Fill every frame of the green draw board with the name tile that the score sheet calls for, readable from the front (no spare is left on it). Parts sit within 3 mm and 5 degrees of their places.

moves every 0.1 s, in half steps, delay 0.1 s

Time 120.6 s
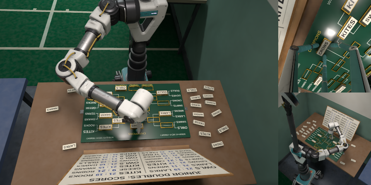C560 R514728331499600499494500600047t500470700i526515699m475515699e435662372

R501442504
R501448504
R501468504
hold
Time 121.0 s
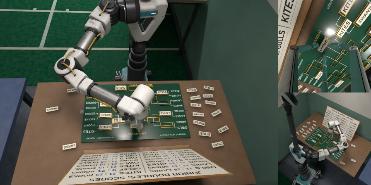C560 R514720331499600499494501600047t500470700i526515699m475515699e435659372

hold
R501498504
hold
hold
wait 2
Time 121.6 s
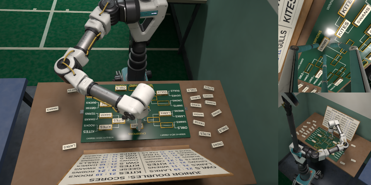C560 R514718331499600499494501600047t500470700i526515699m475515699e435658372

B501505500
B503515500
R505500502500500500500 B506528500
B507540500
